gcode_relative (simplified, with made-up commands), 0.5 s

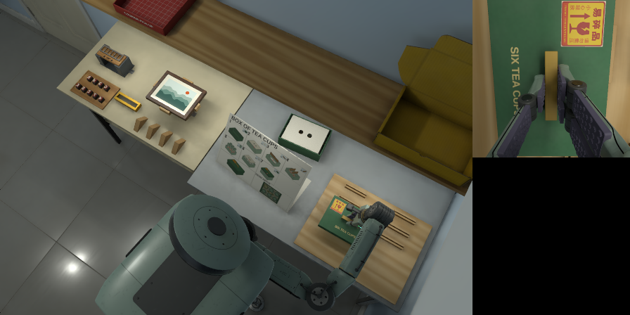R 594 -289 107, -5 26 -96, 99 14 -1, 13. Base. Camera 58 -269 1763, 25 30 -92, 65 -76 -7

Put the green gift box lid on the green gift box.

G91 G1 X68.3 Y88.2 Z24.8 A-0.1 B0.0 C2.1 S9.7
